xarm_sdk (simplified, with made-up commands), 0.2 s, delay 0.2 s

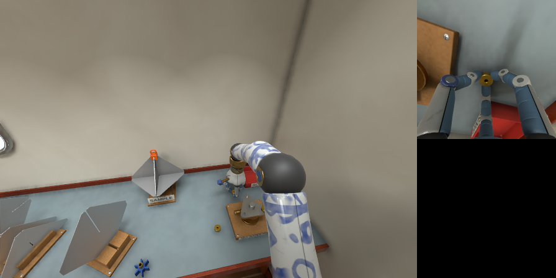R 573 121 17, 0 -1 -100, 99 14 0, 19, tips 0 -18 146, 15 8 146, -15 8 145. Base. Camera 28 165 669, 83 13 -54, 16 -99 0
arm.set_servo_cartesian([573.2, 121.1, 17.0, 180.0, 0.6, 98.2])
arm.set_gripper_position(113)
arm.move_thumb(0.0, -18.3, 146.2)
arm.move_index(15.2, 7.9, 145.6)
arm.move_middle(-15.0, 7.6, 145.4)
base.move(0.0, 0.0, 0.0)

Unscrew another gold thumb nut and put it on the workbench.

arm.set_servo_cartesian([573.3, 121.1, 15.8, 180.0, 0.6, 99.2])
arm.set_gripper_position(134)
arm.move_thumb(0.0, -21.1, 146.7)
arm.move_index(16.3, 8.1, 145.7)
arm.move_middle(-16.8, 8.8, 146.1)
